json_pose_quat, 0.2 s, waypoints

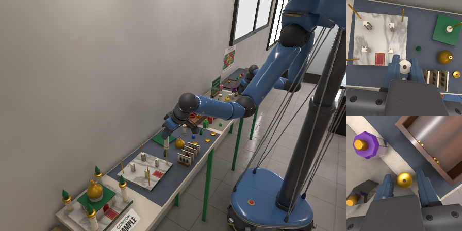R 413 -357 17, 29 -10 -95, -54 -84 -8, 43. L 440 680 195, 50 -2 -87, -4 -100 0, 19. Base. Camera -31 1318 754, 48 -72 -50, -83 -56 -1
{"right": {"position": [0.413, -0.357, 0.017], "rotation": [0.006, 0.946, -0.287, 0.154], "gripper": 0.043}, "left": {"position": [0.440, 0.680, 0.195], "rotation": [0.006, 0.966, -0.021, 0.258], "gripper": 0.019}, "base": [0.000, 0.000, 0.000]}

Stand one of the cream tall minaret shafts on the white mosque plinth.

{"right": {"position": [0.414, -0.357, 0.017], "rotation": [0.005, 0.946, -0.286, 0.154]}, "left": {"position": [0.440, 0.680, 0.191], "gripper": 0.000}}
